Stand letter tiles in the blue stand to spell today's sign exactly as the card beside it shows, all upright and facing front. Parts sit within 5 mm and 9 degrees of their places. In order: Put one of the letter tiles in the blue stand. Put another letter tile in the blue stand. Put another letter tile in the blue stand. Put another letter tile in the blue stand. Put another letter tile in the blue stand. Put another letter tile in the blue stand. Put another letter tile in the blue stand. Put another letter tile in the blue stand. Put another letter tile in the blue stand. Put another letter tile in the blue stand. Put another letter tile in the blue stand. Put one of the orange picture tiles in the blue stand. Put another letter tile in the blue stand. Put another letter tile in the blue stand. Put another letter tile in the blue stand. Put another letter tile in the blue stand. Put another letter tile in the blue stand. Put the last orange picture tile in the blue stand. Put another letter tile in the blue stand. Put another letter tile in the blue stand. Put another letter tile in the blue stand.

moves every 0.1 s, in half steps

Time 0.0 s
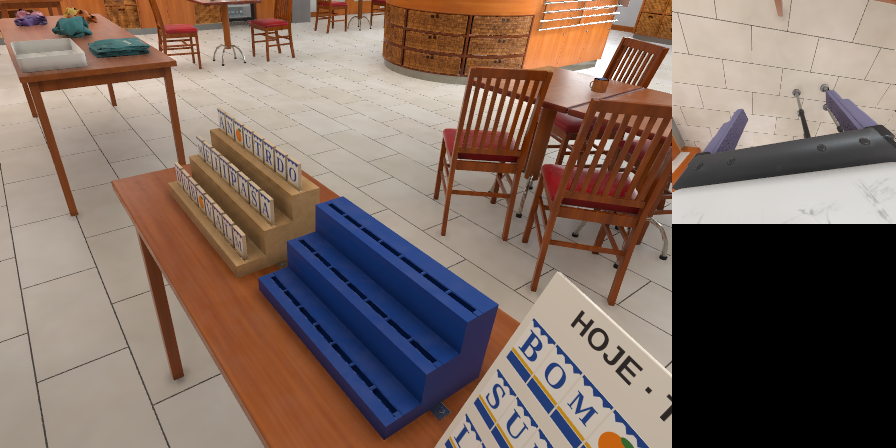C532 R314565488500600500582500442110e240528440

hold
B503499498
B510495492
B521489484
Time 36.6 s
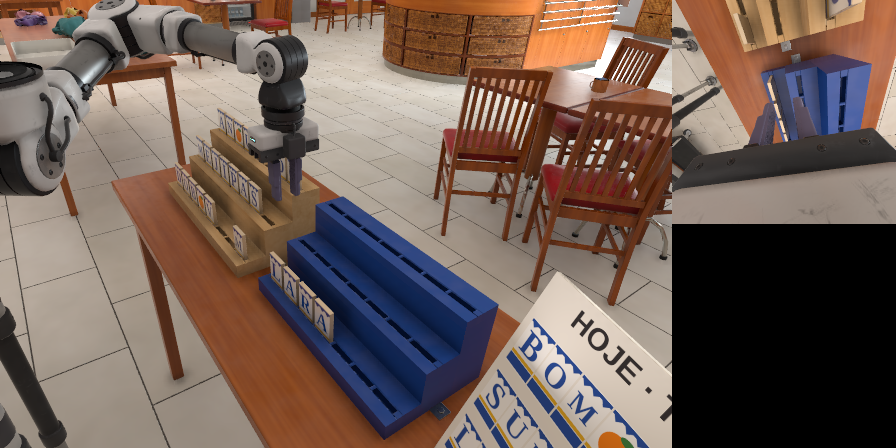C532 R477596433500600500583500556026e401535477

R455480605
R455480605
R455480605
R455480605
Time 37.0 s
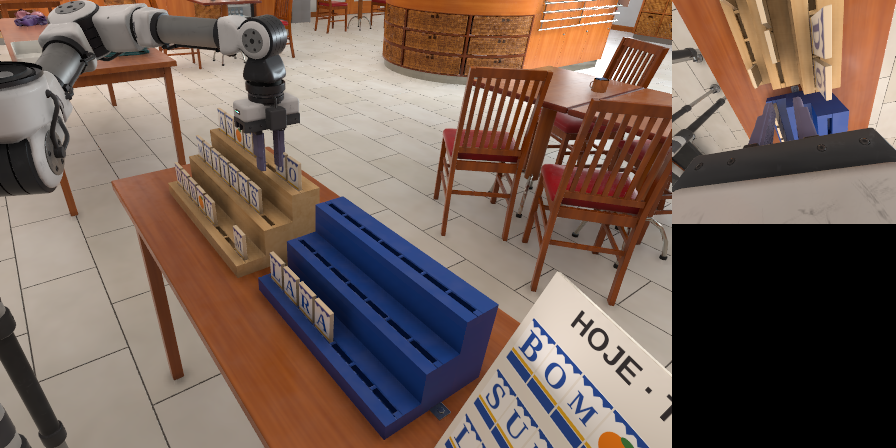C532 R468591454501600499583500556026e382537478

R456480603
R456480603
R455480605
R455480605
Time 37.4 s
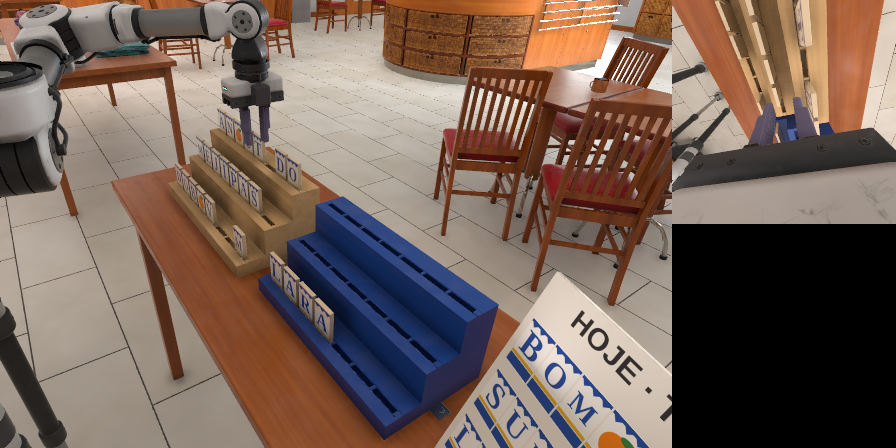C532 R459587475500600499583500556026e370538476

R455480605
R456480603
R456480603
R455480605
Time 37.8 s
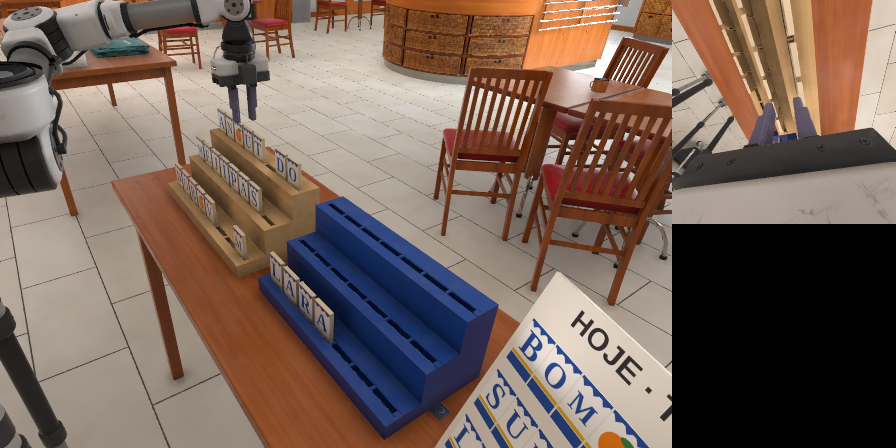C532 R450583496500600499583500556026e364539475

R455480605
R455484605
R455490605
R457506599
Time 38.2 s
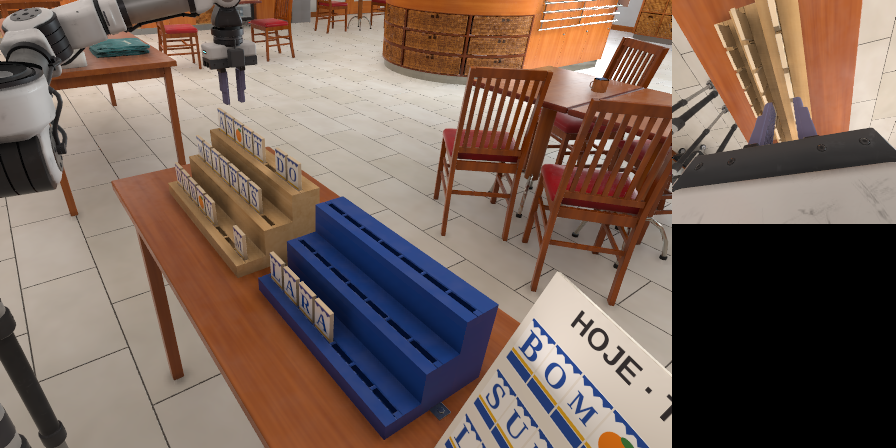C532 R441580518500600499583500556026e363540475

R461530590
R472548566
R487552534
R498540510
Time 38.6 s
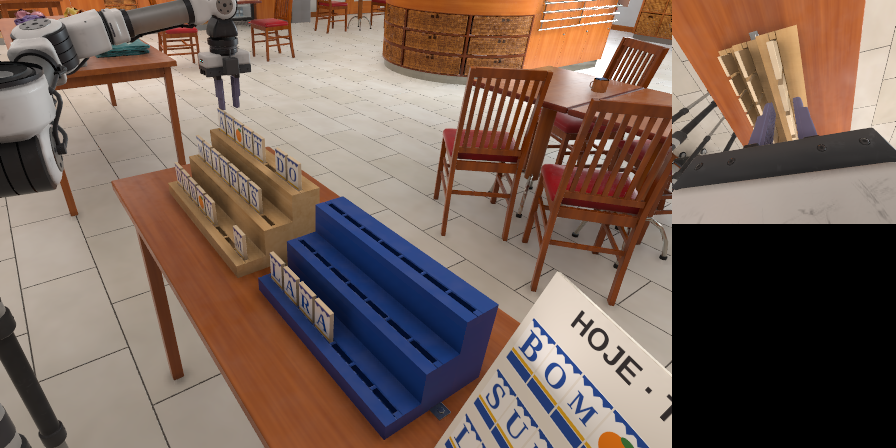C532 R436589529500600499583500556026e364544476

R500520500
hold
hold
hold
R502528501
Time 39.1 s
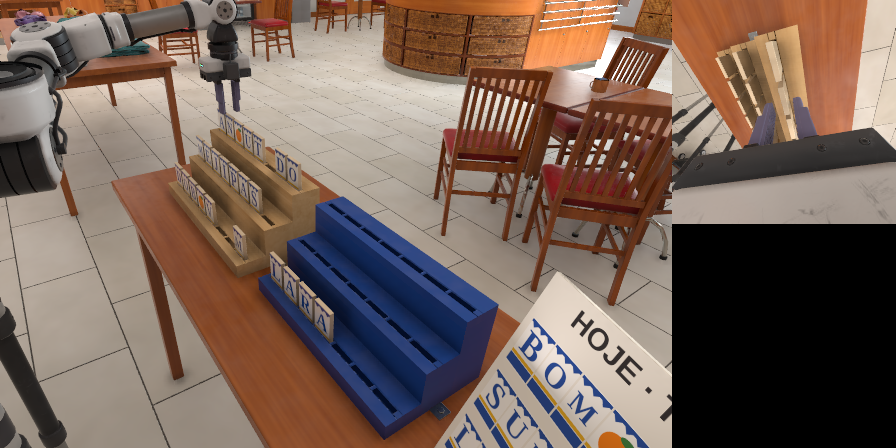C532 R436590529500600500583500556026e364545476

R502554501502502501500
R500564500
R500552500500500500474
R500532500
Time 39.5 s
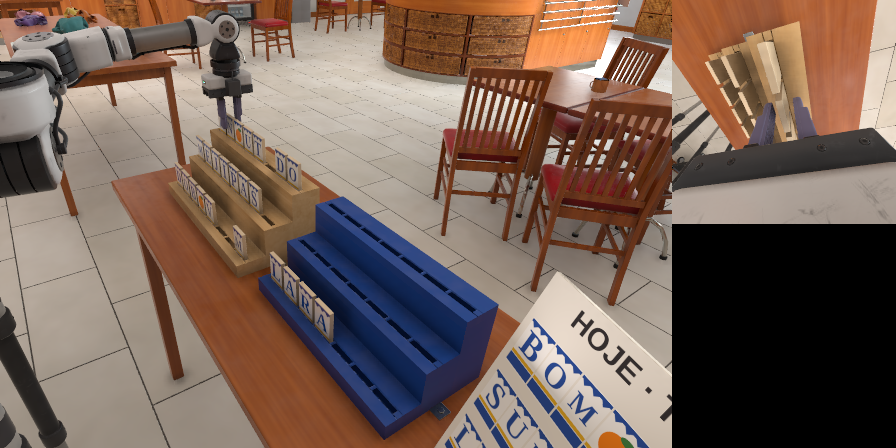C532 R436601529500600500583500555026e363550477

R500514500
hold
R500502500
hold
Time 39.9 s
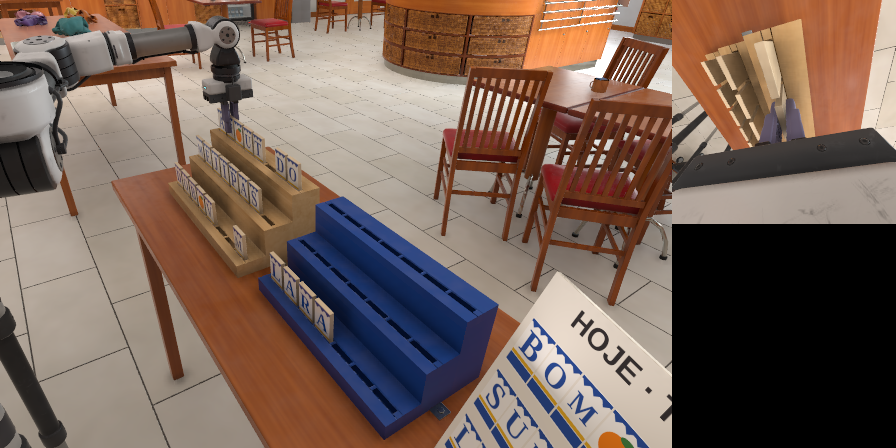C532 R437603529500600500583500555007e363551477

hold
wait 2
R500474500
R500446500
R500412500
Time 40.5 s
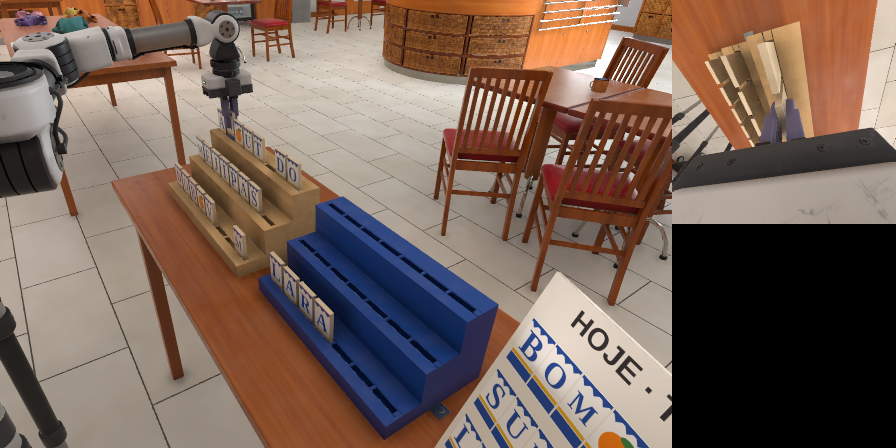C532 R437598529500600500583500555007e363549477

R501396498
R504388491
R510396478
R523422449
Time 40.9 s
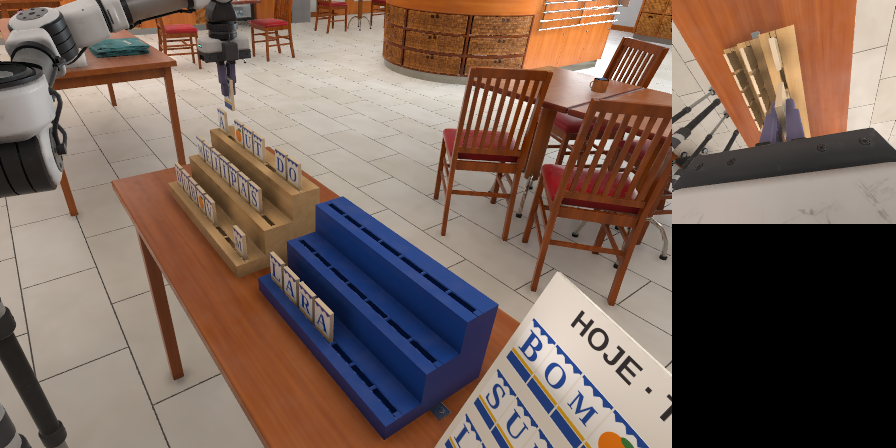C532 R437577527500600500583500555007e365538475

R536454420
R545484402
R547500396
R548510394
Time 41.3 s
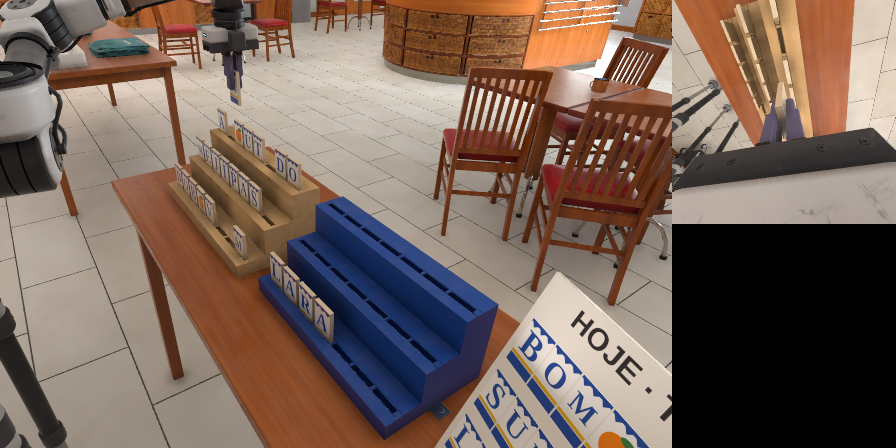C532 R445571509500600501583500555007e365534474

R548516394
R548518394
R548518394
R548516394
